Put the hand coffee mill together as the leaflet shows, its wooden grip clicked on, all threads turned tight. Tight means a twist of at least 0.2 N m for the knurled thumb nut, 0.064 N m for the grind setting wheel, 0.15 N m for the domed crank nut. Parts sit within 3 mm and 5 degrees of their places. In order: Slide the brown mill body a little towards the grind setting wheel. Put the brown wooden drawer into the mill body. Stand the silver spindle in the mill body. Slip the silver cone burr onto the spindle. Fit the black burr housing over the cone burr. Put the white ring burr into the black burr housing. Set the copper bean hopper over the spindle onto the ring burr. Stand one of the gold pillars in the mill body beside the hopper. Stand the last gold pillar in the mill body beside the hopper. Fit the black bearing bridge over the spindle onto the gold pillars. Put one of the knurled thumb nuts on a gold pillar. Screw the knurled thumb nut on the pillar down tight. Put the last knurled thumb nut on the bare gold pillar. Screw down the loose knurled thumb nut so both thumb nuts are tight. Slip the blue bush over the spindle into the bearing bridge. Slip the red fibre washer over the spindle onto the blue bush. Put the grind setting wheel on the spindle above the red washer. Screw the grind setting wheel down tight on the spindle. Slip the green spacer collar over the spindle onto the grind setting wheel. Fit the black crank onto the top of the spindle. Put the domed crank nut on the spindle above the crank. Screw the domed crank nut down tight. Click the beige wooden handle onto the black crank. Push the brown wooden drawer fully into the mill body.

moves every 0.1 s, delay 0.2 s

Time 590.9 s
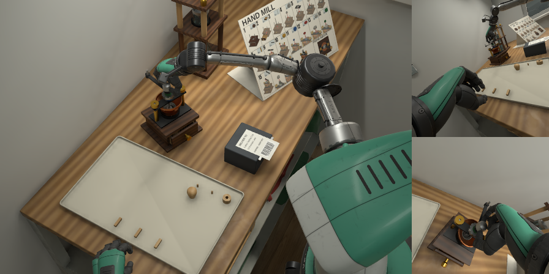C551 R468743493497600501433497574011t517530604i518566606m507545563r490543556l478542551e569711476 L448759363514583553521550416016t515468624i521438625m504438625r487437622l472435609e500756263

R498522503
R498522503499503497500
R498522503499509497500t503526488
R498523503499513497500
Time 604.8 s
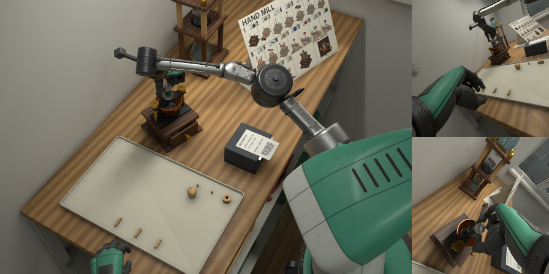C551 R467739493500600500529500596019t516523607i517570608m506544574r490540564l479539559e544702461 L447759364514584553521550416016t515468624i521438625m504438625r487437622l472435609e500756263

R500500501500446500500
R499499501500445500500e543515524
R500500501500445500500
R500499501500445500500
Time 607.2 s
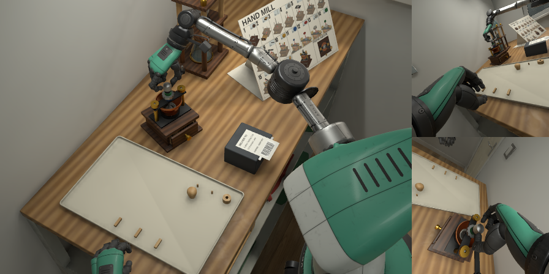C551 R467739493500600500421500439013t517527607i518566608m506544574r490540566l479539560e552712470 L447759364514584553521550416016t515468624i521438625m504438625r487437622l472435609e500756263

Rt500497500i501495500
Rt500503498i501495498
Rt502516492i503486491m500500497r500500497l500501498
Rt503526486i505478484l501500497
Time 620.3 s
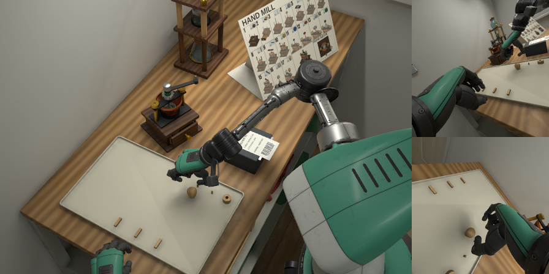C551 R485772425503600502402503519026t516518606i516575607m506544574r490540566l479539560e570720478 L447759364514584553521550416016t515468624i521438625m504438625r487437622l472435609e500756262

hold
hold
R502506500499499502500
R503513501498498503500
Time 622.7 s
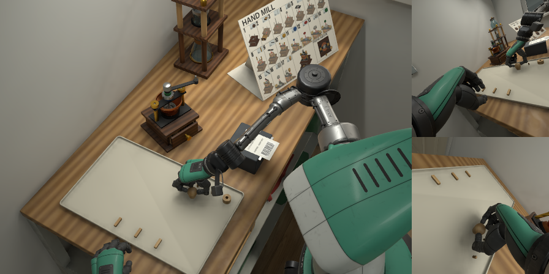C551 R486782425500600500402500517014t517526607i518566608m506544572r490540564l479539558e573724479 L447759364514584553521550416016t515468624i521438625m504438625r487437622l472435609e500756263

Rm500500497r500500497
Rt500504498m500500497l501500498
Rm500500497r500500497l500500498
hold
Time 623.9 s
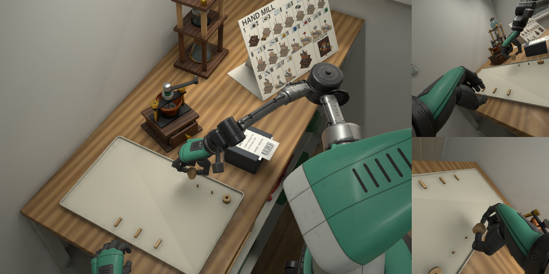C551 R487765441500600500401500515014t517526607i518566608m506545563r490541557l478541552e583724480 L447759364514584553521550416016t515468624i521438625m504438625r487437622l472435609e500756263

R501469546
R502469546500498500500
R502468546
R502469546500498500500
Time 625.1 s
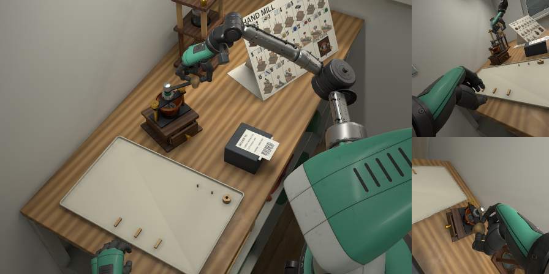C551 R489728497500600499400500508015t517526607i518566608m506545563r490542556l478542551e585718480 L447759364514584553521550416016t515468624i521438625m504438625r487437622l472435609e500755263

R501507513
R501509506501500500500
R500506502
hold
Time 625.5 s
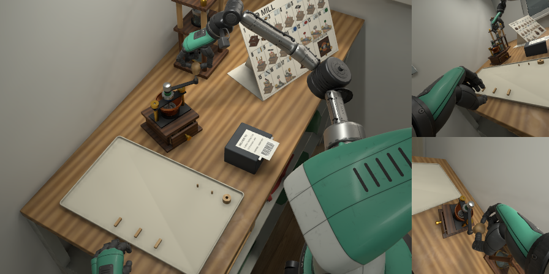C551 R489730503500600499400500507015t517526607i518566608m506545563r490542556l478542551e583718480 L447759364514584553521550416016t515468624i521438625m504438625r487437622l472435609e500755263

hold
hold
R500501499
R499503499501500499500
R499505499501500498500
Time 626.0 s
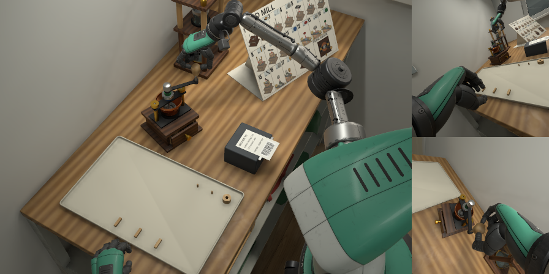C551 R489731502500600500400500508015t517526607i518566608m506545563r490542556l478542551e584719480 L447759364514584553521550416016t515468624i521438625m504438625r487437622l472435609e500755263

R499505499501500498500
R500505499
R500505500
R500506500
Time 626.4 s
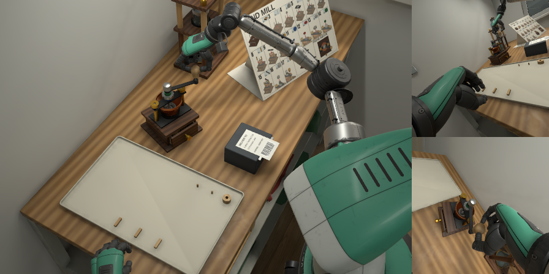C551 R489733502502600501400502508015t517526607i518566608m506545563r490542556l478542551e583719480 L447759364514584553521550416016t515468624i521438625m504438625r487437622l472435609e500755263

R500506500
R500506500
R500505500
R500503500
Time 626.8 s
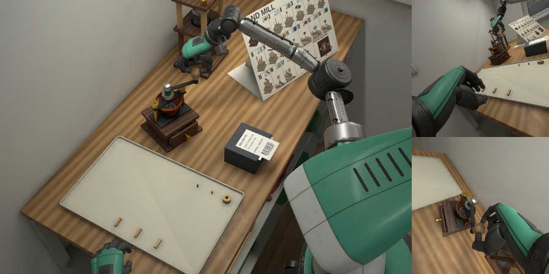C551 R489735502502600501400502508015t517526607i518566608m506545563r490542556l478542551e584720480 L447759364514584553521550416016t515468624i521438625m504438625r487437622l472435609e500755263

hold
R500501500
hold
Rt500506497i501493498r500501500
R500502500t500513494i502487494m500499502r500501501l501500501
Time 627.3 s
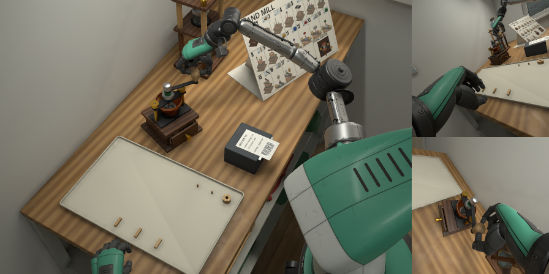C551 R489736502502600501400502508015t517526607i518566608m506545563r490542556l478542551e584720480 L447759364514584553521550416016t515468624i521438625m504438625r487437622l472435609e500755263

R500504500t502520490i504480490m500499501
R500505500i504480489
R500507500t502522489i504478489r500500499
R499508501m500500499l500500499
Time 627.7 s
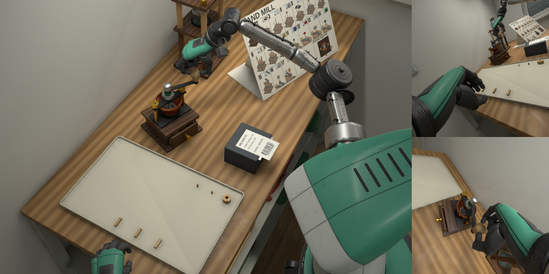C551 R489736502502600501400502508014t517526607i517566608m506545564r490543557l479542552e585720480 L447759364514584553521550416016t515468624i521438625m504438625r487437622l472435609e500755263

R499510501
R499511500
R498512500
R497513500
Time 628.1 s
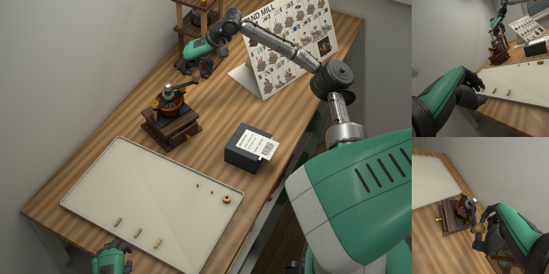C551 R489736502501600501400501508014t517526607i520566608m506545563r490543556l478542551e585720480 L448759364514584553521550416016t515468624i521438625m504438625r487437622l472435609e500755263

R498501500500500499500 L498501501
R497501500
Ri502479487
hold
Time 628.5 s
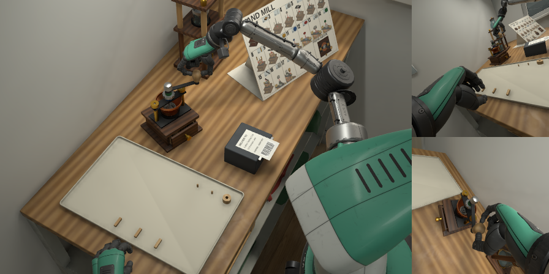C551 R489736503501600501400501508014t516526607i520565608m506545563r490543556l478542551e585721480 L447760364514584553521550416016t515468624i521438625m504438625r487437622l472435609e500756263

hold
hold
R497502499499499499500t504520490i504480488m500501500
R497501498t503516492i503483491
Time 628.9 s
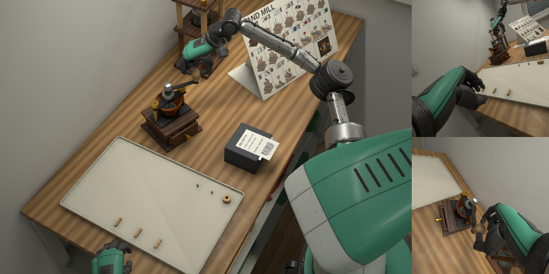C551 R489736502502600501400502508014t515526607i517566608m506545563r490543556l478542551e585720480 L447759364514584553521550416016t515468624i521438625m504438625r487437622l472435609e500756263

Rt502514494i502486493
R498501499t502512495i502487494
Rt502510495i502489494
Rt502509496i502490495
Rt501508496
R498501499i502491496
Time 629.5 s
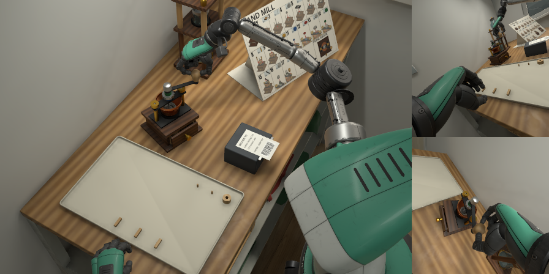C551 R489736502502600500400502507015t516526607i518565608m506545563r490543556l478542551e584720480 L447759364514584553521550416016t515468624i521438625m504438625r487437622l472435609e500756263

R498501499500501500500
R499501497500503500500t500507496i501492496
R500501494500506500500
R501501491501510500500t500507497
R502501488501513500500
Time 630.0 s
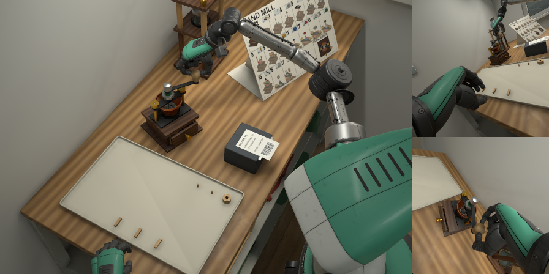C551 R489736501502600500401502513015t516526607i518565608m506545563r490543556l478542551e585720480 L447759364514584553521550416016t515468624i521438625m504438625r487437622l472435609e500755263

R502501489500513500500
R500501491500510500500
R499501494500507500500
R499501496500504500500
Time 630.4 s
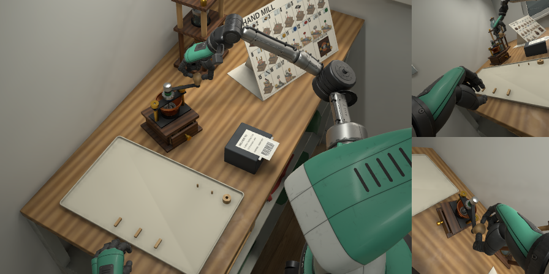C551 R490736497503600500404502529015t516526607i517565608m506545563r490543556l478542551e587721480 L447759364514584553521550416016t515468624i521438625m504438625r487437622l472435609e500755263

hold
hold
hold
R499500500
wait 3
R500500500
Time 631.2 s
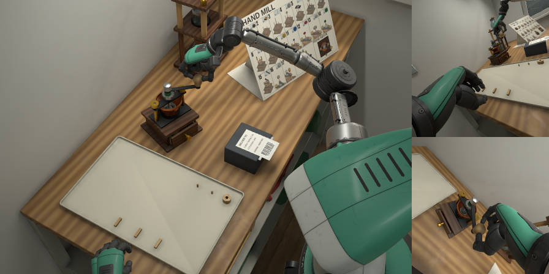C551 R490736497503600500405502531016t516525607i517566608m506545563r490543556l478542551e588721480 L447759364514584553521550416016t515468624i521438625m504438625r487437622l472435609e500756263

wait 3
Rt500504498i501494498
Rt500501499i500498499
Rt500499500i500501500
Rt500498500i500502500
Rt500497500i500503500
Rt500497500i500503500
Rt499496500i499505500m500499502r500499502l500499501
Rt500498499m500498506l500499503
Rt501500499m500498507r500498506l501498504
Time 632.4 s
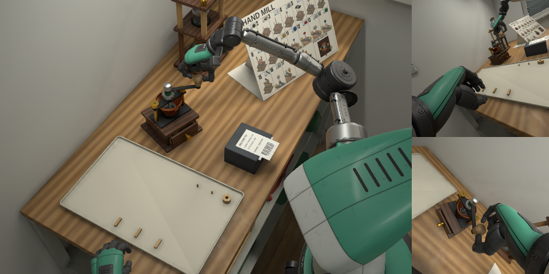C551 R490736497503600500405502531022t515521607i517571608m506545564r490542557l478541551e588721480 L447759364514584553521550416016t515468624i521438625m504438625r487437622l472435609e500755263

Ri500501499m500499507r500499504l501499505
Rm500500505l500499503
Rm500500504r500500502
Rr500500502l500500502
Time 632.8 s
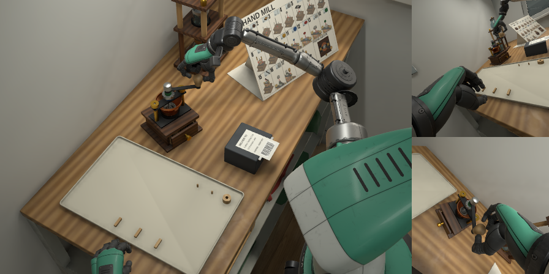C551 R490736497503600500405502531021t516521606i517572608m506543572r490541562l479539556e588721480 L447759364514584553521550416016t515468624i521438625m504438625r487437622l472435609e500755263

hold
Rr500500502
R500497500r500500502l500500502
R500490499
R499481499r500500502
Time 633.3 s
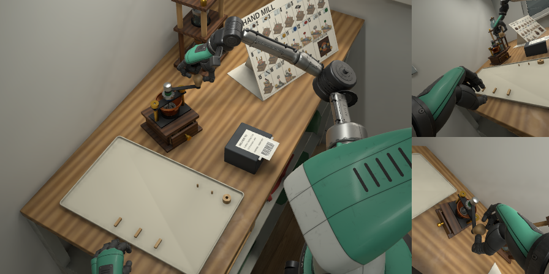C551 R490736497503600500405503531021t516522606i517572607m506543574r490541565l478539558e588721480 L447759364514584553521550416016t515468624i521438625m504438625r487437622l472435609e500755263

R499476499l501500500
R500477499
R501486499
hold
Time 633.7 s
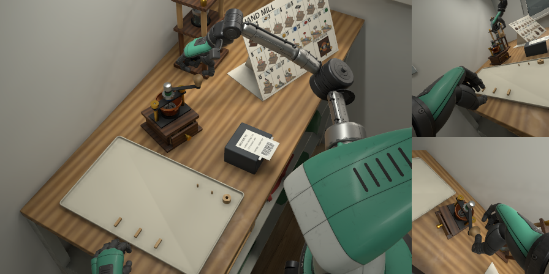C551 R490727497503600500405502531021t517522606i517572607m506543574r490540566l479539559e584719480 L447759364514584553521550416016t515468624i521438625m504438625r487437622l472435609e500755263

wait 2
Rt500499502i499501503
Rt501494510i498508512
Rt503482517i498521517
Rt500473515i499528512
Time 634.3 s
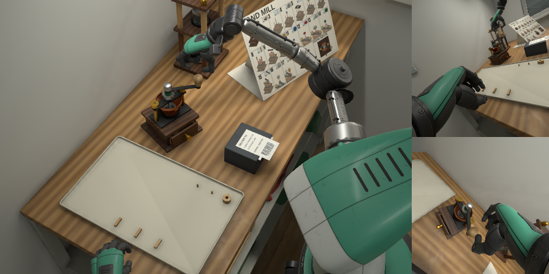C551 R490726497503600500405502531022t517521608i516574610m506543574r490540566l479539559e584718480 L447759364514584553521550416016t515468624i521438625m504438625r487437622l472435609e500755263

Rt498474506i501522503
Ri501511499
Rt498493498
hold
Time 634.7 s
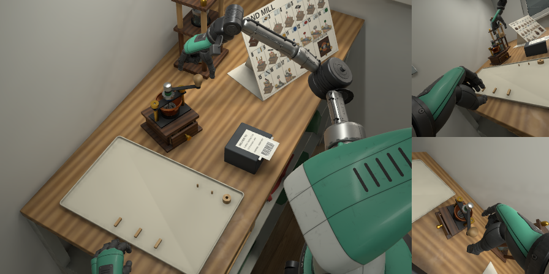C551 R490726497503600500405502531066t517492624i515603624m506543574r490540566l479539559e584718480 L447759364514584553521550416016t515468624i521438625m504438625r487437622l472435609e500755263

hold
hold
R505500492502497501500t500506502i500494502
R510500483504493501500t500513502i500488502
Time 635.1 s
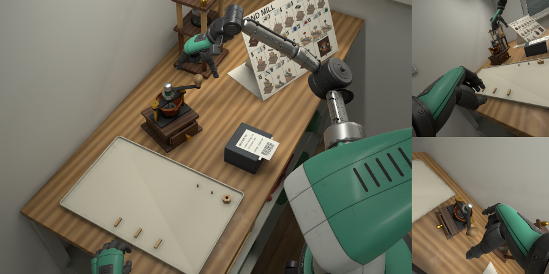C551 R490726497503600500405502531071t515488623i515606624m506543574r490540566l479539559e584718480 L447759364514584553521550416016t515468624i521438625m504438625r487437622l472435609e500755263

R517501473507489502500t500516501i500485501
R522503467509485502500i500488500
R522507465510483502500t500509499i500490499
R518510467510483502500t500504500i500495500
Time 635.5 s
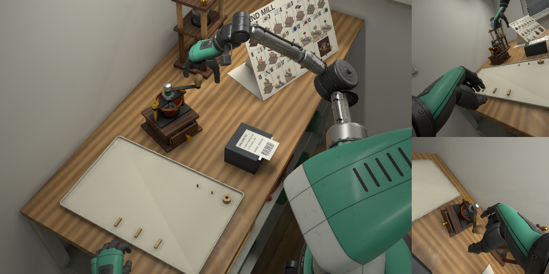C551 R497727485499599512401497514046t515505624i515589625m506543574r490540566l479539559e592722480 L447759364514584553521550416016t515468624i521438625m504438625r487437622l472435609e500756263

R513515471510483502500t500503500i500499500
R509519476510483502500t500507500i500495500m500500499r500500499
R505524481510483502500t500502500i500498500m500501500
R502528484510483502500t500502500i500497500
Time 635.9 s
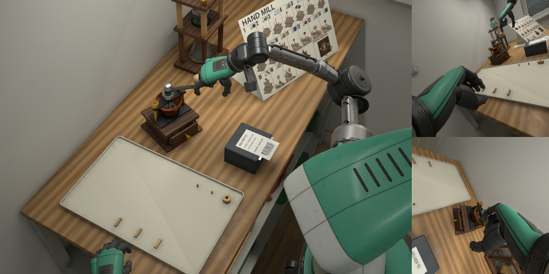C551 R501733475492597524400494492039t515509624i515584625m506543574r490540566l479539559e601727479 L447759364514584553521550416016t515468624i521438625m504438625r487437622l472435609e500756263

R499531486510483502500t500499500i500501500m500500501
R497533489510483502500
R495533492510483503500e514510496
R495534495510483503500e511511496 Le500502500
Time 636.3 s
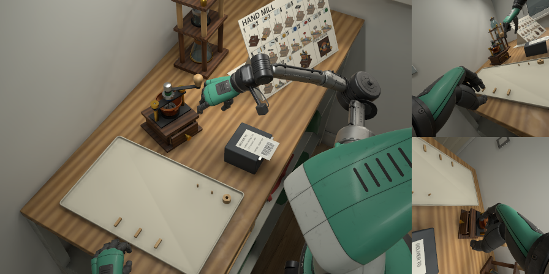C551 R501747470481591536407494465037t515511624i515583625m506543574r490540566l479539559e608731477 L447759364514584553521550416016t515468624i521438625m504438625r487437622l472435609e500756263

R493539499509485502500
R491542504507488502500
R491547509506489501500
R490544511506490502500
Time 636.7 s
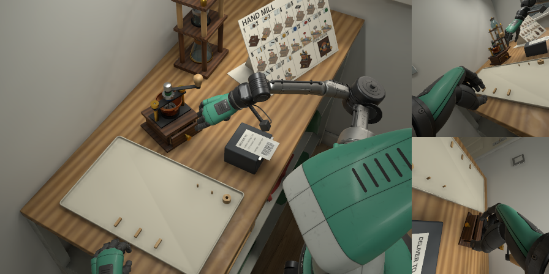C551 R497763470471586542416497447037t515511624i515583625m506543575r490540566l479539559e611734476 L447759364514584553521550416016t515468624i521438625m504438625r487437622l472435609e500756263

R491537510505491501500
R494529509504493501500
R496519506503496501500
R498511503502498501500
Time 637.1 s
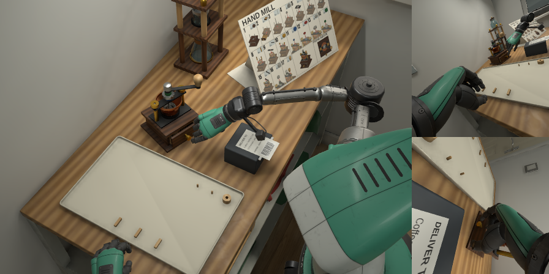C551 R494776474465583543422499437037t515511624i515583625m506543575r490540566l479539559e611733476 L447759364514584553521550416016t515468624i521438625m504438625r487437622l472435609e500756263

R499504501
hold
hold
hold
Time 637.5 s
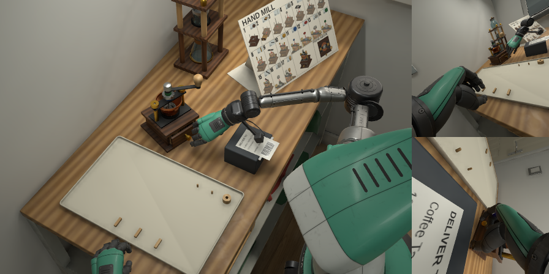C551 R493779475463582544423500436037t515511624i515583625m506543575r490540566l479539559e611733476 L447759364514584553521550416016t515468624i521438625m504438625r487437622l472435609e500756263

R500499502
R500499504
R499499505
R499499505
R498499504
R498499503
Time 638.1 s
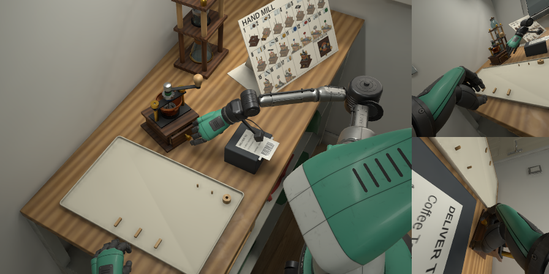C551 R493779477463582544423500436037t515511624i515583625m506543575r490540566l479539559e610733476 L447759364514584553521550416016t515468624i521438625m504438625r487437622l472435609e500756263

R497500503
R497500503
R497500503
R498499503
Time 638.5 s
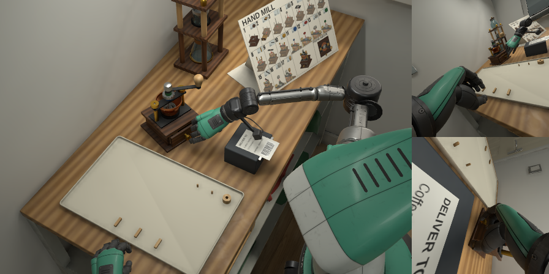C551 R492779478463582544423500436037t515511624i515583625m506543575r490540566l479539559e609733477 L447759364514584553521550416016t515468624i521438625m504438625r487437622l472435609e500756263

R498499503
R498500503
R500500500
hold
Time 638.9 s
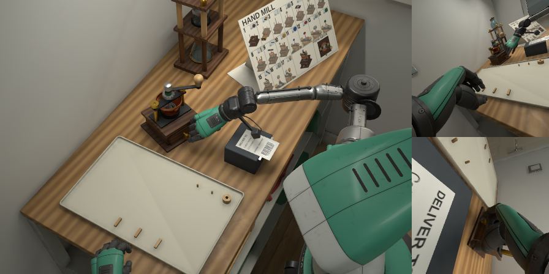C551 R491778479463582544423500436037t515511624i516583625m506543575r490540566l479539559e608732477 L447759364514584553521550416016t515468624i521438625m504438625r487437622l472435609e500756263

hold
hold
hold
hold
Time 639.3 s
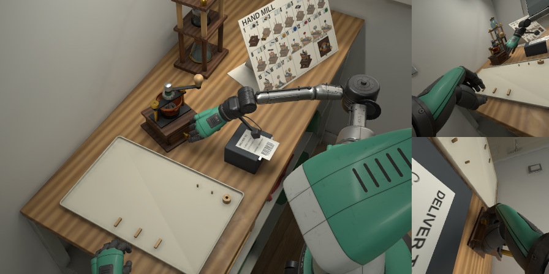C551 R491779479463582544423500436037t515511624i515583625m506543575r490540566l479539559e608732477 L447759364514584553521550416016t515468624i521438625m504438625r487437622l472435609e500756263

R502499498
R504498496t500497500i499503500
R507494492t500492500i500509500
R509489490t500486500i500513500
R510480488i500511500
R511472487t500498500i500501500
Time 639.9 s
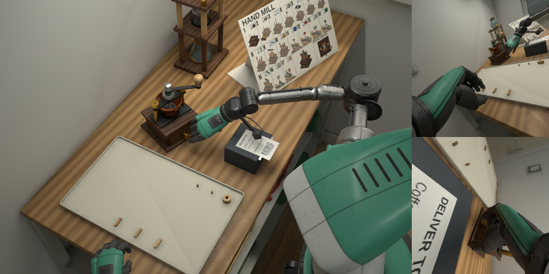C551 R493776476463582544423500436049t515503625i515592625m506543575r490540566l479539559e611733476 L447759364514584553521550416016t515468624i521438625m504438625r487437622l472435609e500756263

R511464487t500498500i500502500
R510459489t500493499i500507499
R509458490t500490499i500509499
R508459491
